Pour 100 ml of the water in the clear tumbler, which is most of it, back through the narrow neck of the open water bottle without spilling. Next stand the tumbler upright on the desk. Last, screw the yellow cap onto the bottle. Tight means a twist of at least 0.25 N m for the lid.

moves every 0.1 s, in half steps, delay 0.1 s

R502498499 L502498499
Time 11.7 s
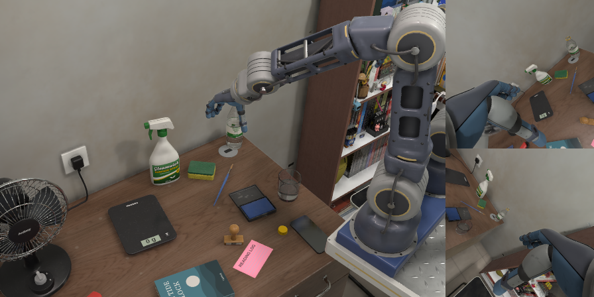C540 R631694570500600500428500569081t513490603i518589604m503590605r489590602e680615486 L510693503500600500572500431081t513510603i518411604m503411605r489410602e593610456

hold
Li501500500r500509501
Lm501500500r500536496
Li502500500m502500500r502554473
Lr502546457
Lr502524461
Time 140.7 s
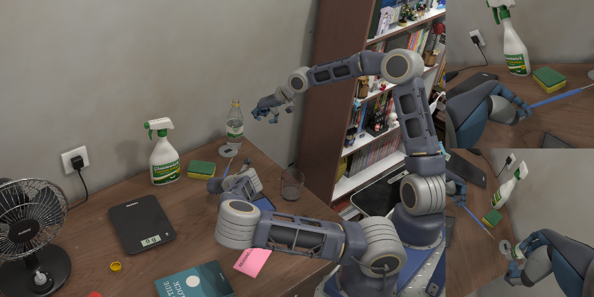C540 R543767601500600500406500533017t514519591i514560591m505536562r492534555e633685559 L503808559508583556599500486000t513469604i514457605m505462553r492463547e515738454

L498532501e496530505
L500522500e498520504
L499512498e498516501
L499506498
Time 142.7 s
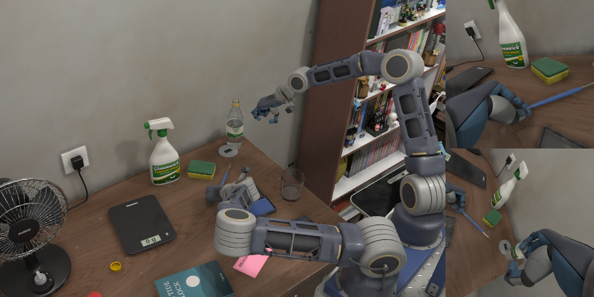C540 R543767601500600500406500533017t514519591i514560591m505536562r492534555e633685559 L502816559508582556599500486000t513469604i514457605m505462553r492463547e514744455

hold
hold
hold
hold
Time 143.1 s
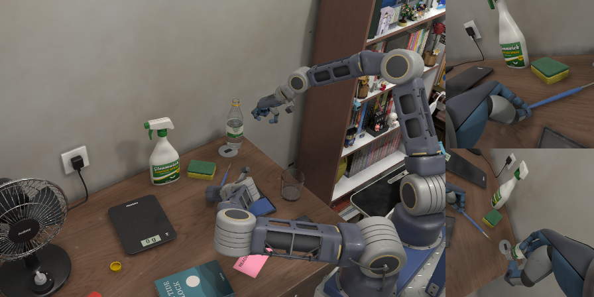C540 R543767601500600500406500533017t514519591i514560591m505536562r492534555e633685559 L502816559508582556599500486000t513469604i514457605m505462553r492463547e514744455

Lt502491497i502509496
Lt500499500i500501500
Lt500502500i500498500
Lt500504500i499496500
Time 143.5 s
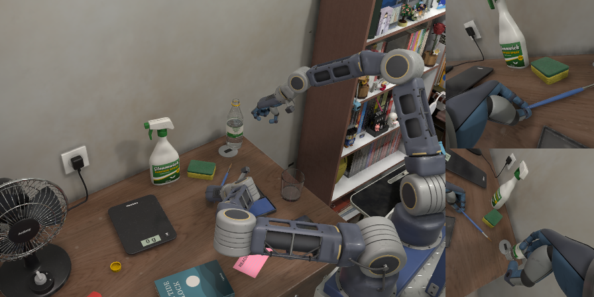C540 R543767601500600500406500533017t514519591i514560591m505536562r492534555e633685559 L502816559508582556599500486000t513469604i514456606m505462553r492463547e514744455

Lt500511500i498485500m500501502r500501502
Lt500524499i498471498m500500505r500502505
Lm500500505r500502506
Lt500512500i500484499m500502504r500502505
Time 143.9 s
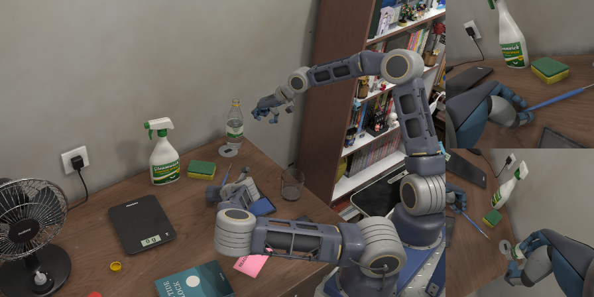C540 R543767601500600500406500533017t514519591i514560591m505536562r492534555e633685559 L502816559508582556599500486013t512479605i513445606m505463555r492464549e514744455

Lt500502500i500496500m500500504r500501504
Li500501501m500500504
hold
Lm500500502
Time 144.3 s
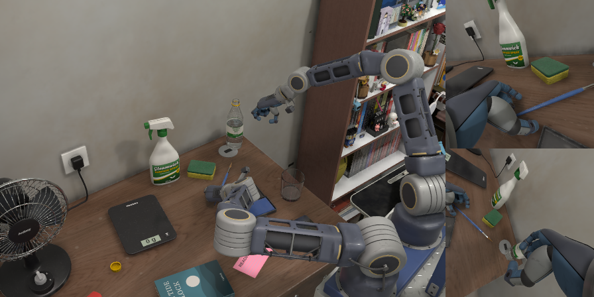C540 R543767601500600500406500533017t514519591i514560591m505536562r492534555e633685559 L502816559508582556599500486032t512491604i512430605m505463561r492466555e514744455

hold
hold
L502494499
L502486499
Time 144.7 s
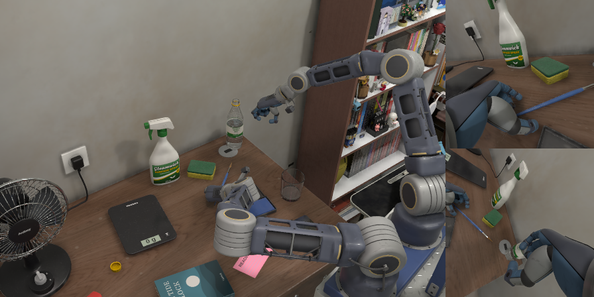C540 R543767601500600500406500533017t514519591i514560591m505536562r492534555e633685559 L502816559508582556599500486031t512491604i512430605m505463562r492466555e514743455

L502472499
L502458499
L493450493498502501500
L481452479495506503500e508452477
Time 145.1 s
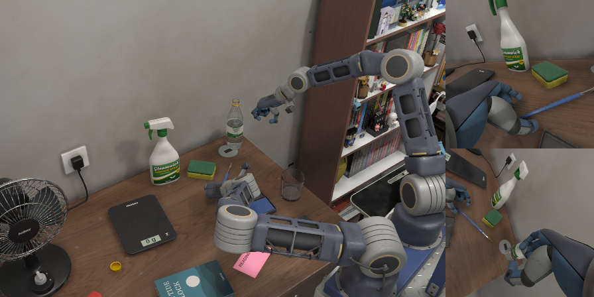C540 R543767601500600500406500533017t514519591i514560591m505536562r492534555e633685559 L502809559508582556599500486031t512491604i512430605m505463562r492466555e515736454

L465462461491512504500e511452463
L448474443487518506500e514448454
L436482433484520509500e517446459
L431488426482522510500
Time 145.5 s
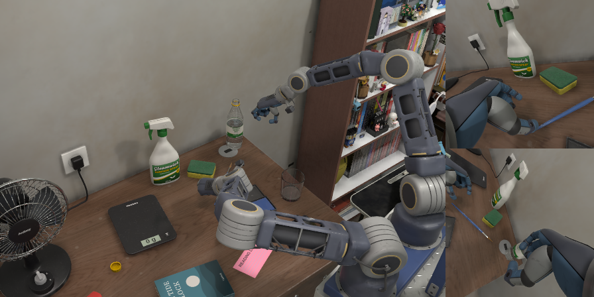C540 R543767601500600500406500533017t514519591i514560591m505536562r492534555e633685559 L495803551510586550597502478031t512491604i512430605m505463562r492466555e517728447

L430490424482524510500
L429490423482524510500
L432492428484522509500
L441492436486520508500
